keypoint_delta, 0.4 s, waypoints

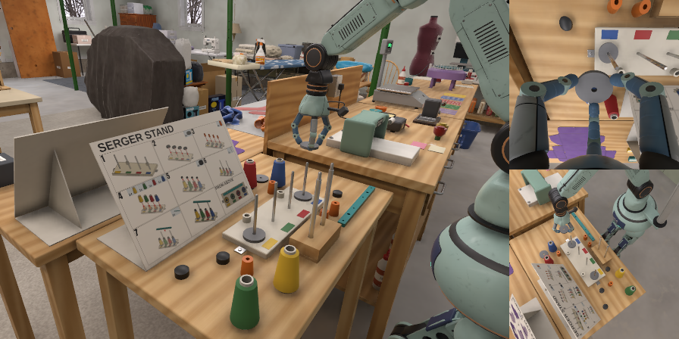R 188 317 940, 0 100 0, -90 0 -43, 53, tips 0 -35 146, 30 17 146, -30 17 146. Camera 505, 2 41 91, 100 -5 0

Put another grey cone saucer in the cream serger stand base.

R450495403487501492513501504t500502499i497499499m503499500
